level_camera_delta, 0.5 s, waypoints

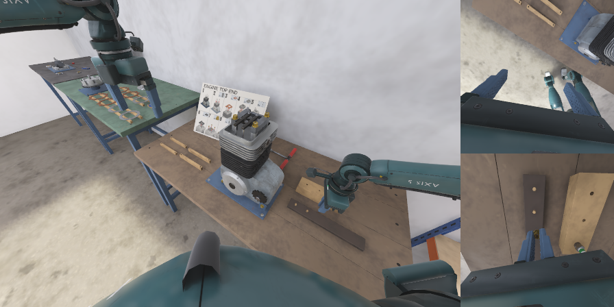R 325 507 268, 1 100 1, 39 -1 92, 11. L -244 194 386, 0 100 0, 94 0 -34, 110. Base. Head -7 43. Camera 580, 0 68 73, 100 0 0

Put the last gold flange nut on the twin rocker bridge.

R465356527499429498495 L500500500 B500500500 E501500
